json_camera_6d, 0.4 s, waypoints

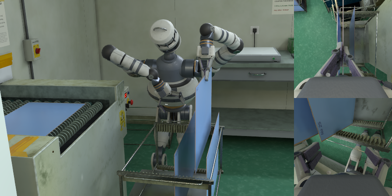R 155 54 2062, 55 79 27, -82 44 37, 120. L 273 -98 1699, -6 99 -15, -96 -2 27, 1. Camera 686, -4 -96 -28
{"right": {"position": [0.155, 0.054, 2.062], "rotation": [-0.176, 0.422, -0.889, -0.816, 0.443, 0.372], "gripper": 0.120}, "left": {"position": [0.273, -0.098, 1.699], "rotation": [-0.262, -0.161, -0.952, -0.963, -0.022, 0.269], "gripper": 0.001}}

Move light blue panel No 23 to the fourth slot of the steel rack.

{"right": {"position": [0.155, 0.054, 2.062], "rotation": [-0.176, 0.422, -0.890, -0.816, 0.443, 0.371], "gripper": 0.120}, "left": {"position": [0.269, -0.075, 1.690], "rotation": [-0.268, -0.103, -0.958, -0.962, -0.020, 0.271], "gripper": 0.000}}
